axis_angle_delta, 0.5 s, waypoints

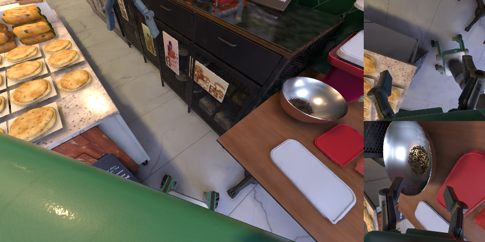R 528 -455 879, 35 51 -78, -44 -64 -62, 76. L 456 277 1038, 0 0 -100, 0 -100 0, 116. Base. Head 18 57. Camera 109 20 1220, 51 17 -84, 31 -95 0

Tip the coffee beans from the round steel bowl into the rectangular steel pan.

right position: 0.3 -0.1 -1.1; rotation: -0.94 -0.30 -0.15 0.4; gripper: 4.8
left position: 0.0 0.0 0.0; rotation: -0.99 -0.17 0.01 0.1
